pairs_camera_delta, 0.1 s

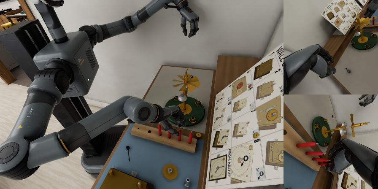R 148 135 599, 60 75 27, 51 -62 60, 29, tips 17 24 124, 26 69 125, 6 70 125, -13 41 66. L 266 -347 854, 15 75 65, -63 -44 64, 15, tips 17 -31 123, 25 -63 124, 6 -63 124, -13 -41 67. Base. Camera 629, -14 -74 -66

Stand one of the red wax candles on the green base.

R: position x=+2 y=+12 z=+12 rotation rx=+0.0 ry=+0.1 rz=+0.0 thumb thumb_x=+0 thumb_y=+0 thumb_z=+0 index index_x=+0 index_y=+0 index_z=+0 middle middle_x=+0 middle_y=+0 middle_z=+0 ring ring_x=+0 ring_y=+0 ring_z=+0 | L: position x=+0 y=+0 z=+0 grip=-1 thumb thumb_x=+0 thumb_y=+0 thumb_z=+0 index index_x=-1 index_y=+1 index_z=+0 middle middle_x=+0 middle_y=+0 middle_z=+0 ring ring_x=+0 ring_y=+0 ring_z=+0 | base forward=+0 left=+0 turn_left=+0.0
